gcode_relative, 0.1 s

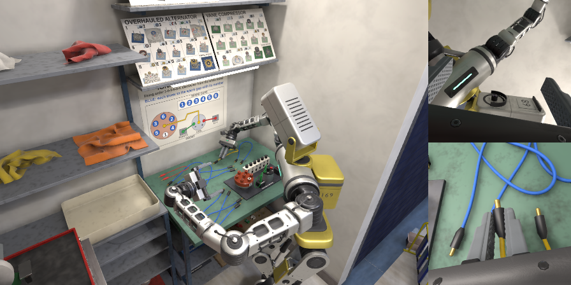R 363 -518 74, 40 60 -69, 81 -59 -5, 14. L 388 37 344, -69 -71 -13, 41 -53 74, 110. Base. Camera 342 911 1043, 4 -86 -52, -100 -5 -1

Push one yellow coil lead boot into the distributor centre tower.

T1 G91 G1 X-8.0 Y2.7 Z11.1 A0.3 B3.6 C-3.9 S0.3
